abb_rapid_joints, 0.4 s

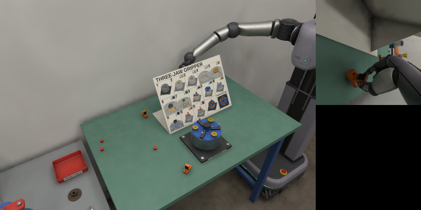R joints 89 50 56 50 -38 -24 -75, 645 -394 901, 26 -32 -91, 76 65 0, 5, tips 12 27 104, 13 52 105, 5 37 58, -8 34 51. Torso joints 833. Base. Camera 1258 562 1721, -35 -68 -64, -87 49 -5
MoveAbsJ [89.4,50.1,55.8,50.5,-38.4,-24.4,-75.4], vmax, fine, tool0;
g_MoveTo 4.9;
Set_thumb [12.5,26.7,104.0];
Set_index [13.0,52.0,104.9];
Set_middle [5.4,36.6,57.6];
Set_ring [-8.2,33.7,51.4];
Set_torso [833.2];
Set_base [0.0,0.0,0.0];

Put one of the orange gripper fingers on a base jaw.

MoveAbsJ [93.2,50.9,53.2,52.9,-39.9,-24.9,-72.7], vmax, fine, tool0;
g_MoveTo 0.0;
Set_thumb [14.5,41.7,99.0];
Set_index [15.3,38.1,99.9];
Set_middle [5.5,36.6,53.8];
Set_ring [-8.2,33.7,48.8];
Set_base [0.0,0.1,0.0];
